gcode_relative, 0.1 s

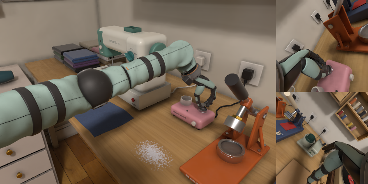R 541 -396 285, 0 0 -100, 100 0 0, 81, tips 13 -10 103, 18 89 104, 3 90 105. L 790 235 75, 0 0 -100, -87 49 0, 14, tips 13 -26 104, 17 -53 105, 3 -52 104. Camera 264 -78 419, 54 70 -46, 79 -62 -2

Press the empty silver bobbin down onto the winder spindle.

T2 G91 G1 X-0.4 Y0.3 Z-1.9 A0.0 B0.0 C0.0 S0.2
